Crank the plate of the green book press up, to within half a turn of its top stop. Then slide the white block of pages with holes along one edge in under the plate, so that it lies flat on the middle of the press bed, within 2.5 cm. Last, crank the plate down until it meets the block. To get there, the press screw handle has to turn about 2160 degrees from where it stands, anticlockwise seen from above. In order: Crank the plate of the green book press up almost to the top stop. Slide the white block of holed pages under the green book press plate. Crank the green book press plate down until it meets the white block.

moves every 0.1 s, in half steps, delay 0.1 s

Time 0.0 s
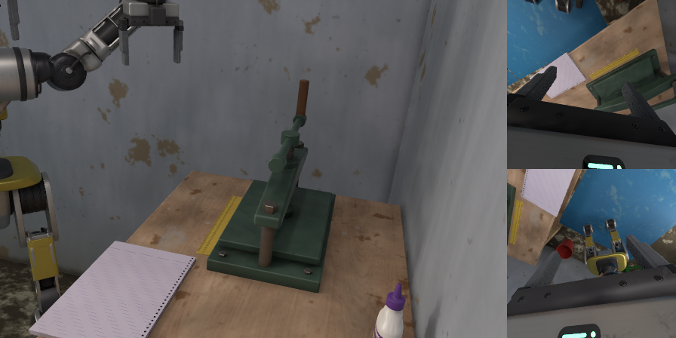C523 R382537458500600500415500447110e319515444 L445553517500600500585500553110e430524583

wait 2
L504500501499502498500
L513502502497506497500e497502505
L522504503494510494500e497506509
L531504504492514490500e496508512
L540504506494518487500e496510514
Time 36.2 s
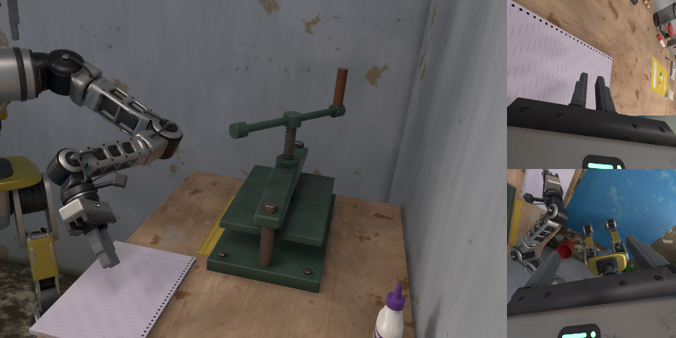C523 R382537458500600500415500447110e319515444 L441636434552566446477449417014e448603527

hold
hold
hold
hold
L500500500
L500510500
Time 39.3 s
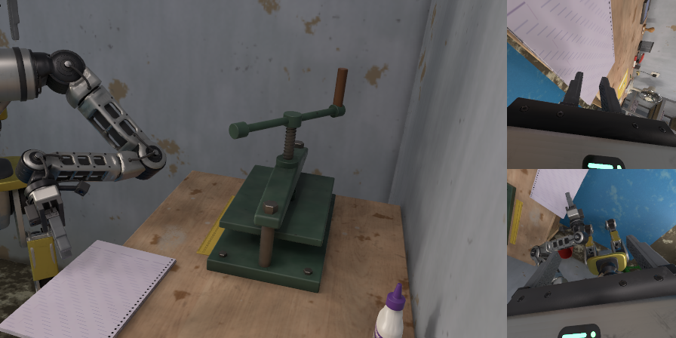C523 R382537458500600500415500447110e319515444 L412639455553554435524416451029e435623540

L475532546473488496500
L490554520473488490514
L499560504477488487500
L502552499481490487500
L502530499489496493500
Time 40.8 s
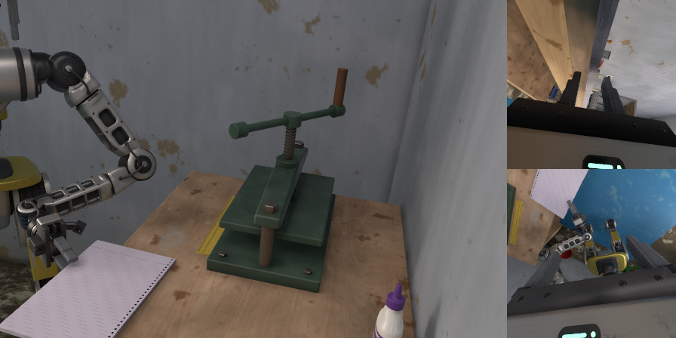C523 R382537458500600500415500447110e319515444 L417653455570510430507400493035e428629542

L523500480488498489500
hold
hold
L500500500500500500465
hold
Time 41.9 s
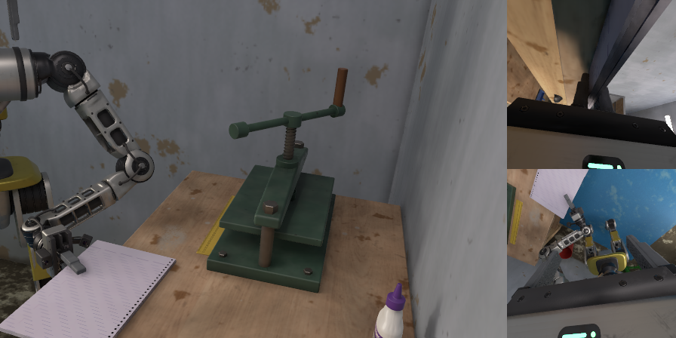C523 R382537458500600500415500447110e319515444 L422652452571501430501400499010e429628541

L540426501499498504500
L546418517497498505500
L548438549e547454547
L543466578497498499500e544450568
L538488595497498499500e532450578
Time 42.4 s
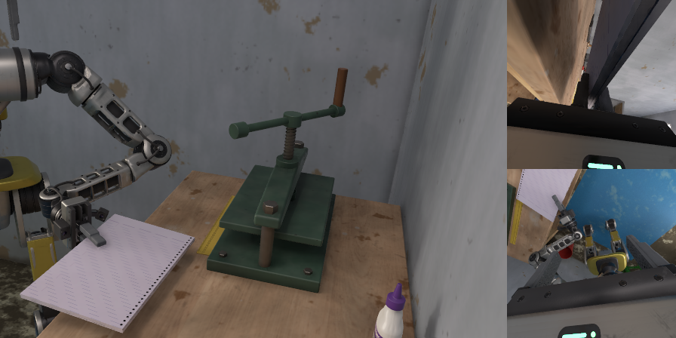C523 R382537458500600500415500447110e319515444 L432638458572506431506400498010e438620547

L535494598497498499500e526446580
L533498601497498499500e521440577
L533498601498496501500
L533498599
L533500599499498498500
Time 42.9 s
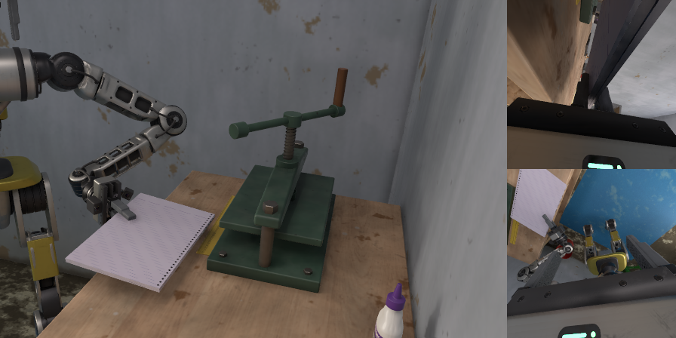C523 R382537458500600500415500447110e319515444 L442637487573508432509400498010e446600572

L533500601499498498500
L533498601
L533498599499498498500
L535498598500496500500
L535498600
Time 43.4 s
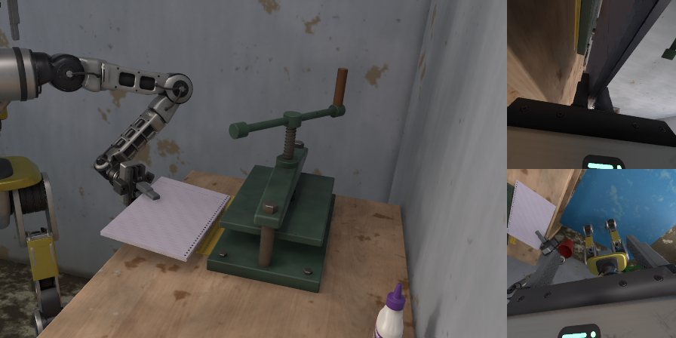C523 R382537458500600500415500447110e319515444 L451637513574509433510401497010e448579583

L533498599
L531500595497498499500
L528500584
L519498551499498498500
hold
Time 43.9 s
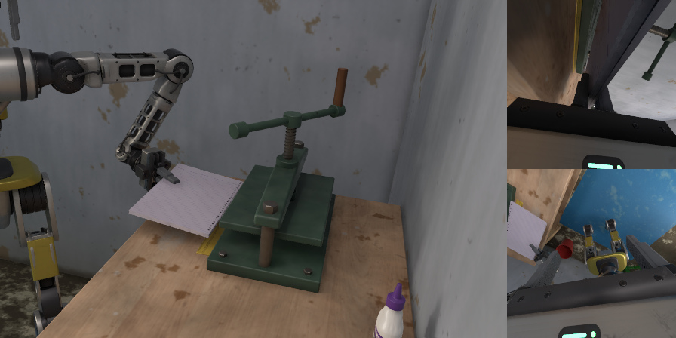C523 R382537458500600500415500447110e319515444 L458637535574510433511401497010e447568585

hold
hold
hold
L500496500497500497500
L512498498
L535498492497498497500
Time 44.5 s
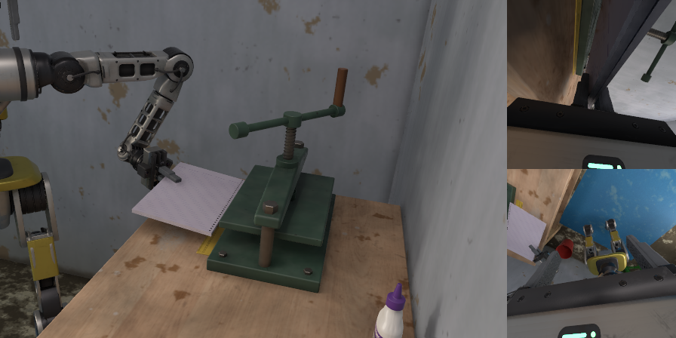C523 R382537458500600500415500447110e319515444 L458637535574510434511401497010e447567585

L557498487
L566498484
L568496484
L568496484499500498500
L568496484
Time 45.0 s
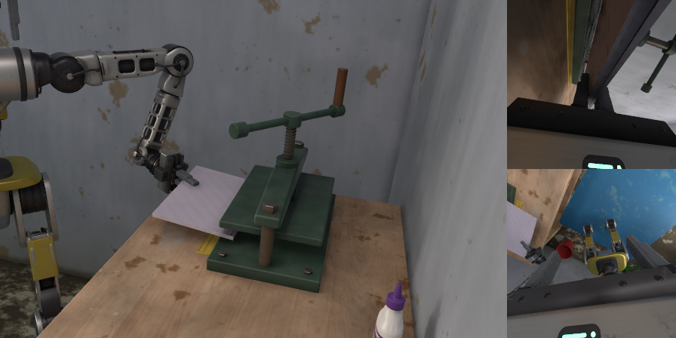C523 R382537458500600500415500447110e319515444 L474637532575510434511401498010e447563585

L567498486
L559498487498500501500
L551500489499500504500
L545500489500498506500
L541500491500498506500
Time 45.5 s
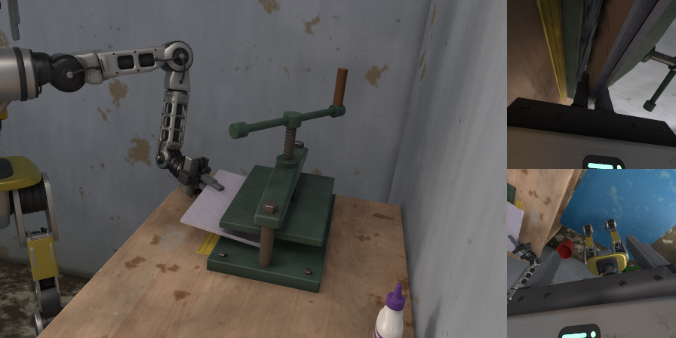C523 R382537458500600500415500447110e319515444 L489638528574512434514401497010e447561585

L529498492501500504520
L514496497499500496500
L502496499497500492527
L498494501497500491500
L498490501498500488527
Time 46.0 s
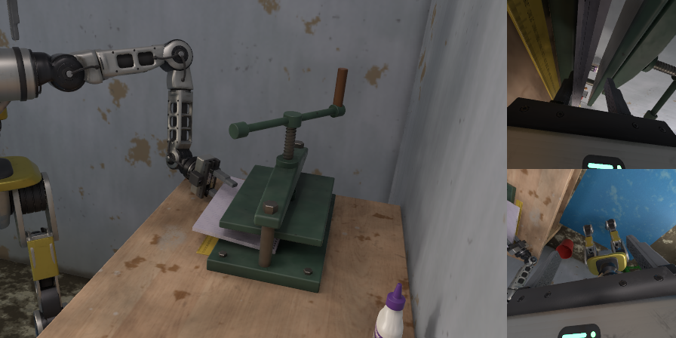C523 R382537458500600500415500447110e319515444 L495637527575513435514401497056e447562584

L498492501499500490500
L500492500497500491527
L500490500496500489500
L489494497499500492500
L472498490
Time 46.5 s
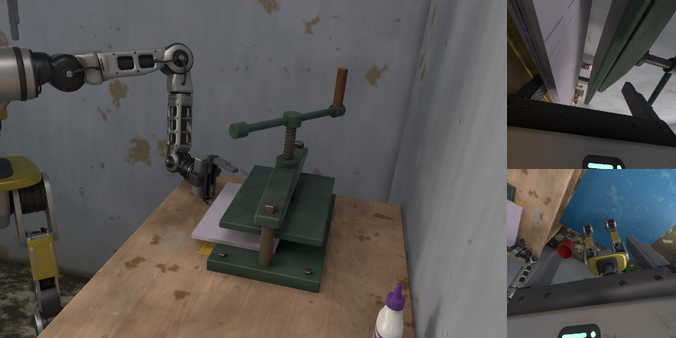C523 R382537458500600500415500447110e319515444 L495635527575503434504400499110e447564584

L454500483500500500500
L442500479
L441498480
L446496482
L461488485501500504500
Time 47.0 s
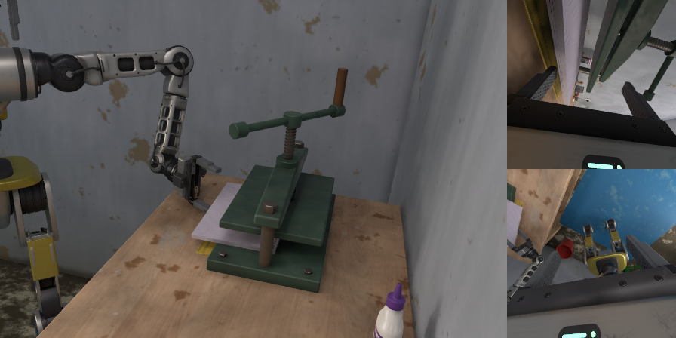C523 R382537458500600500415500447110e319515444 L483634523576503435504400499110e447565584

L481478494501500510500
L503476497501502510500
L522484495500502506500
L535494491501500504500
L543498490
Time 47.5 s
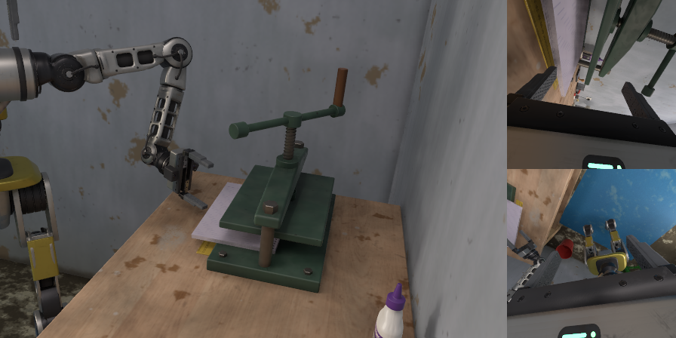C523 R382537458500600500415500447110e319515444 L480630520575509434510400498110e447559585

L549498488
L553498489
L553500489
L553500489
L553500487
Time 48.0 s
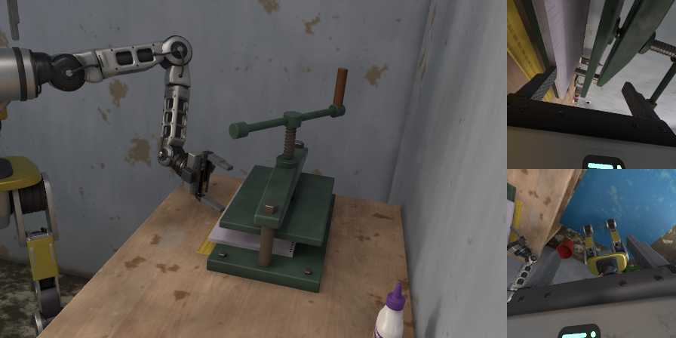C523 R382537458500600500415500447110e319515444 L494630517575510434511401497110e447560585

L549500488
L537500492
L518500496
hold
L500500500
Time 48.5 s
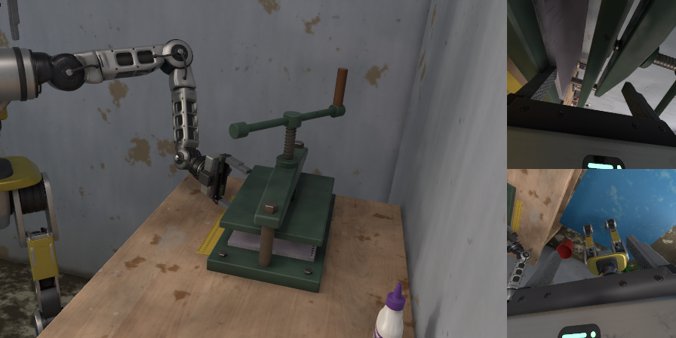C523 R382537458500600500415500447110e319515444 L503630515575510434511401498110e447562584

hold
L484500503
L457500510
L446490508500492500493
L459472497501478502500
L477462489504468505493
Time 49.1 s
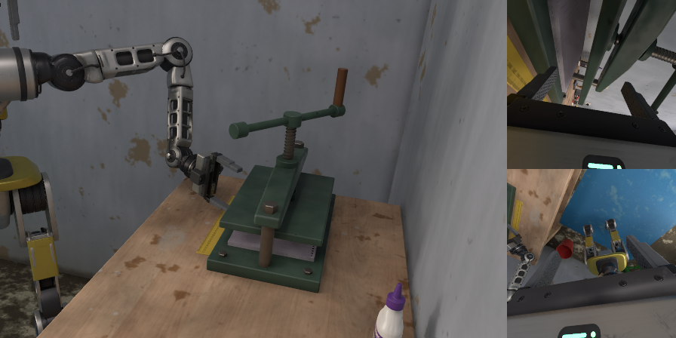C523 R382537458500600500415500447110e319515444 L495628516578510438511401498103e446559585

L489458485504464507500
L494456483504462505493
L494456483504462505500
L494458483506462506493
L494458483506462506500
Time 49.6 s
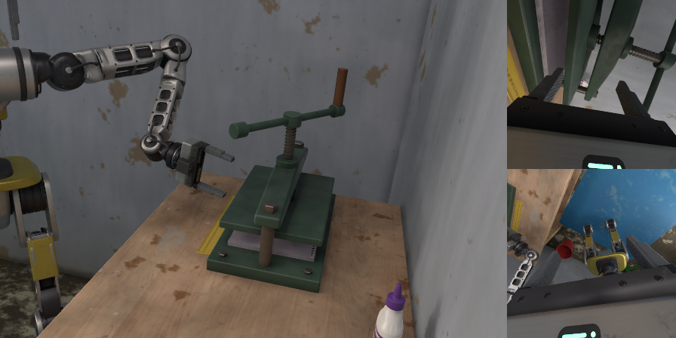C523 R382537458500600500415500447110e319515444 L492617512593516468517401499082e447562584

L494456483504462505493
L495454485504462505500
L500446487511466507496
L511434490522474510500
L524426496529484511500
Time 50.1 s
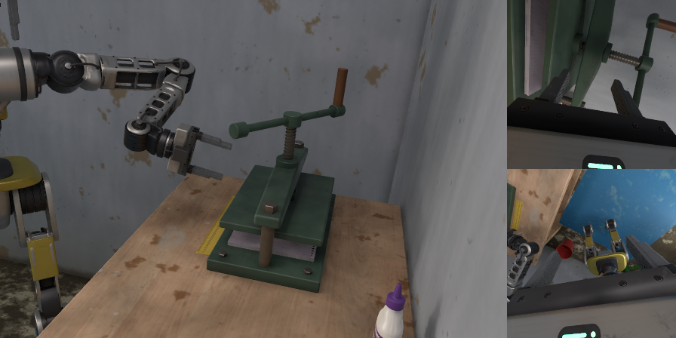C523 R382537458500600500415500447110e319515444 L491604508597524501524403498071e451577576

L532424502533496510500
L537426504535504511500
L540426506535506511500
L542426505535508511500
L540428506537508511500e508490485
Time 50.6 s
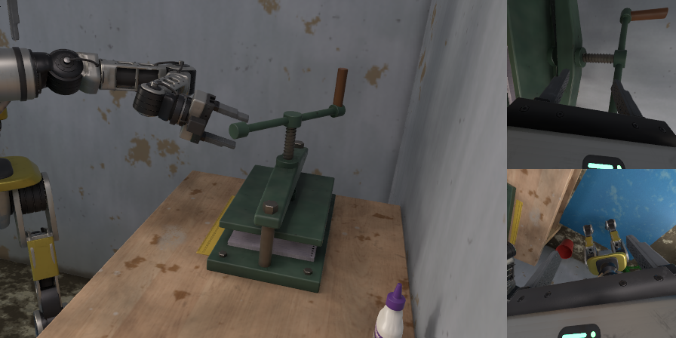C523 R382537458500600500415500447110e319515444 L499586509594532511533410472071e452575574

L540428508537506511500
L540426508535506511500
L541432510535508511500
L542436513537510509500
L546446518538512506500
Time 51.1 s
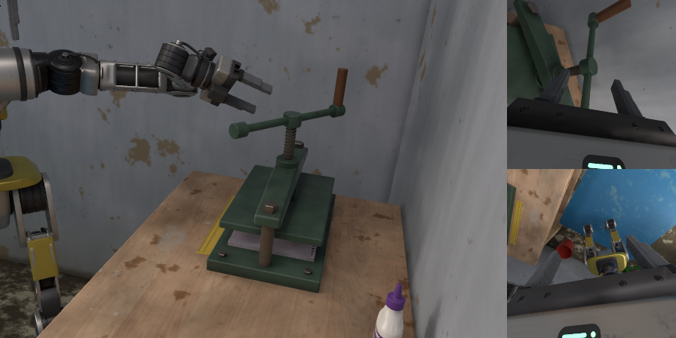C523 R382537458500600500415500447110e319515444 L510567511591538516540429443071e455574568

L549458526537514503500
L551472534534516499500
L551482540533520498500
L552488542533522498500
L552492542533522498500
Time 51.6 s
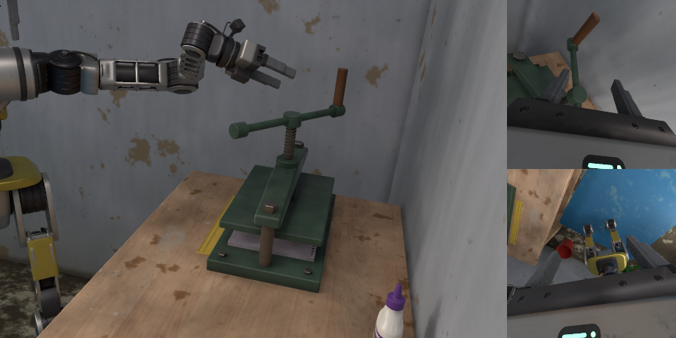C523 R382537458500600500415500447110e319515444 L524557518592535516532453418071e454571570

L554496541531520498500
L554496543530522496500
L552494544530522496500
L551494544532522496500
L556498541531522498496
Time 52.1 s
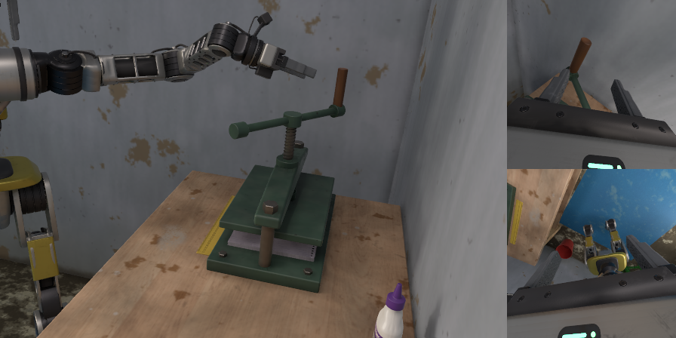C523 R382537458500600500415500447110e319515444 L539555531595529506511482402071e448565583

L563502538528520497500
L570506527520514497490
L571514512510506499500
L570518500502502499492
L565518498
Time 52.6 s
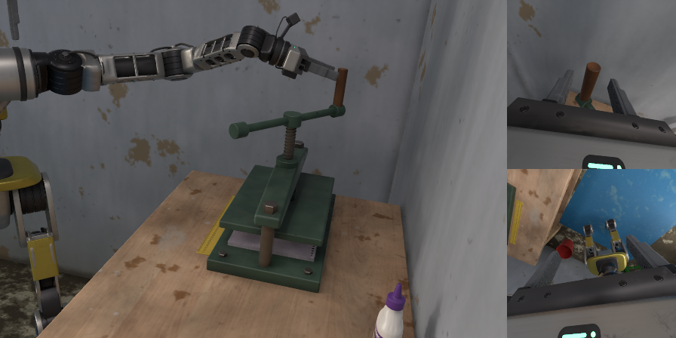C523 R382537458500600500415500447110e319515444 L555556538596528499499500400058e450567581

L546514498500500500500
L522506497
hold
hold
L499500498500500500460
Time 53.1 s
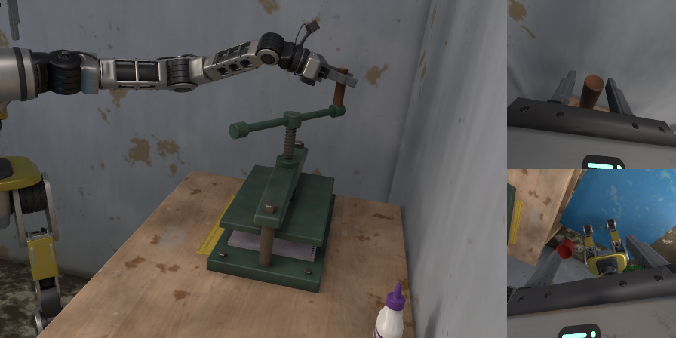C523 R382537458500600500415500447110e319515444 L565559538596528499499500400050e454571571

L500502500500500500460
L500500500500500500460
L499500498500500500490
L499500498500500500490
L499500498500500500490
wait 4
L527502461500502500500
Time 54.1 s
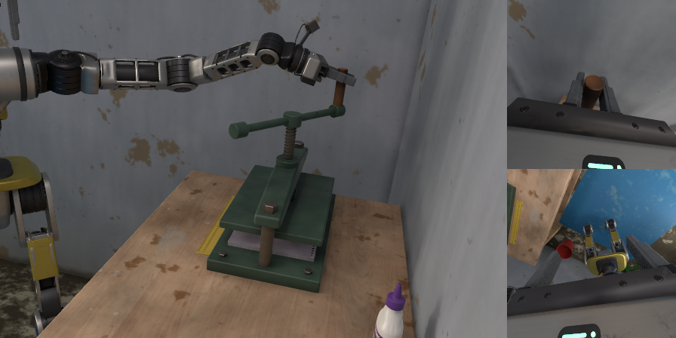C523 R382537458500600500415500447110e319515444 L565559538596528499498500400024e454571571

L552502422498506501500
L555502391500508500500
L538502386500510500500
L518502384500508500500
L500502380500510500500
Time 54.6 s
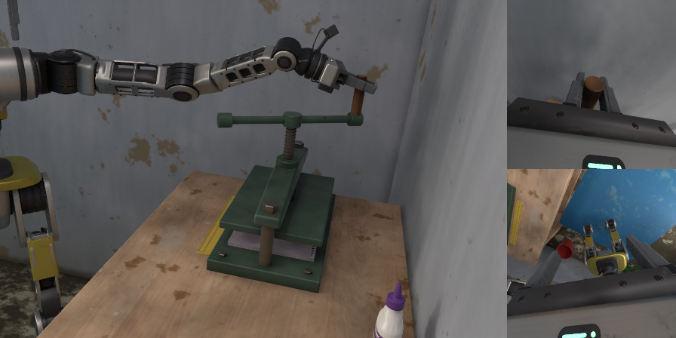C523 R382537458500600500415500447110e319515444 L575559516596528492491500400024e459567541

L480500376500510500500
L465500383500508500500
L449500391500508500500
L434500397500510500500e500532500
L420500411500508500500e501534516
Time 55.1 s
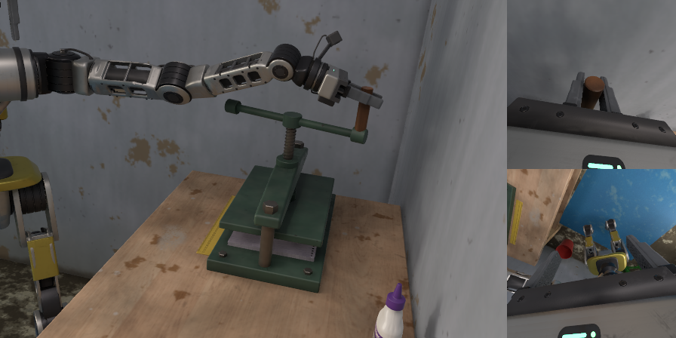C523 R382537458500600500415500447110e319515444 L567559486594528482481500402025e457570531

L410500425500508500500
L400500439500508500500
L394500453500508500500
L387500472500506500500
L384500486500504500500
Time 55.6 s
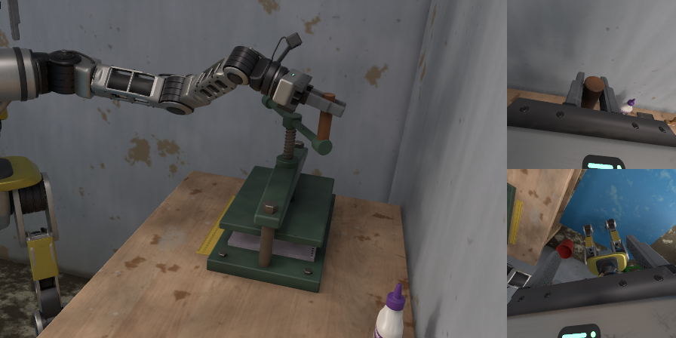C523 R382537458500600500415500447110e319515444 L542560470593527475474500404025e458578540

L384500505500504500500
L387500521
L391500538
L397500553
L406500567501498502500
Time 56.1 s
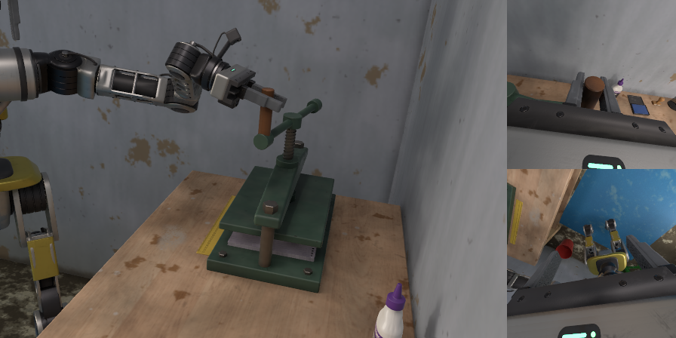C523 R382537458500600500415500447110e319515444 L515560474592527472471500404024e458579553

L417500580501494502500
L430500595501490502500
L445500607500488500500
L462500614500484500500
L481500620500482500500e424420607
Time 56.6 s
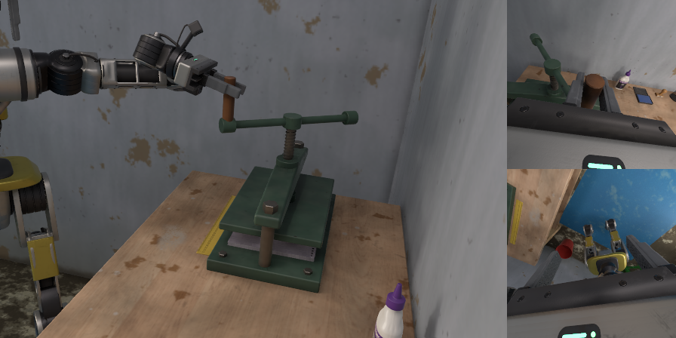C523 R382537458500600500415500447110e319515444 L495560500593527477476500403025e448565584

L503500623501480502500
L521500626501478502500
L541500623500476500500
L553500615500480500500
L571500605500480500500e453490530
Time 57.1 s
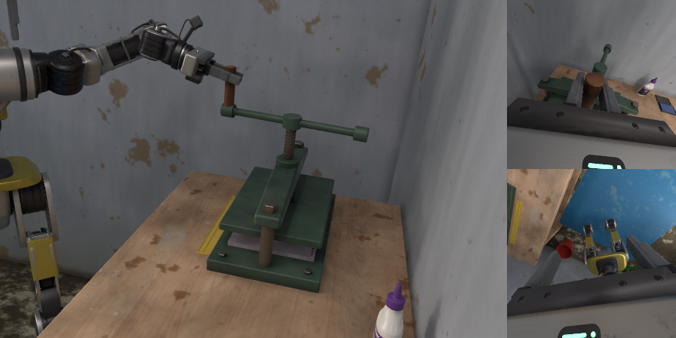C523 R381537458500600500415500447110e319515444 L498560530596528492491500400025e425550605

L584500594500482500500e479500513
L595500578500486500500e500500500
L603500563500488500500e520504489
L612500545e541512476
L616500531e554516465
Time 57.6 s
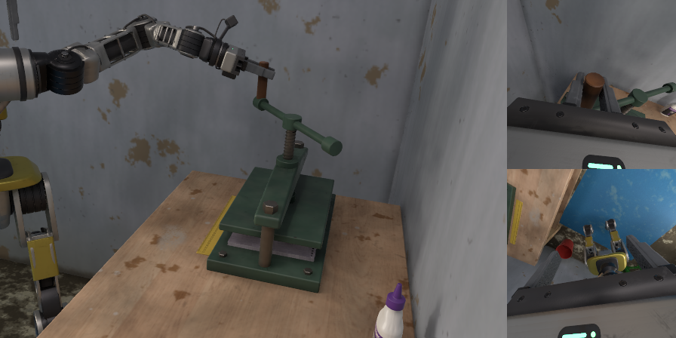C523 R382537458500600500415500447110e319515444 L522561550596528503503500400024e426551604

L616498512e565528455
L616498495
L615496477499500498500
L609496462499504498500
L600496446499504498500
